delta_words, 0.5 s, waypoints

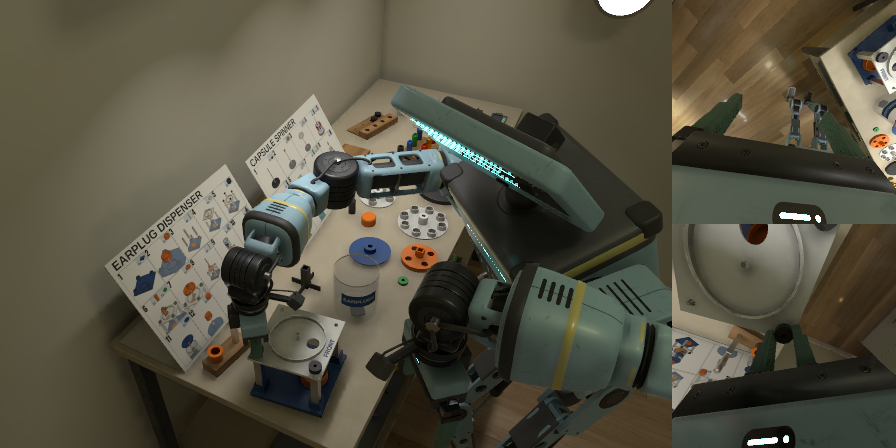R -153 893 713, 0 100 -1, 21 0 -98, 24. L 130 692 455, 0 100 1, -24 -1 97, 110. Base. Camera 1048, 0 63 78, 100 -1 0

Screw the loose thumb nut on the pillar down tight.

R right 0 cw 61 close 10 B500500500
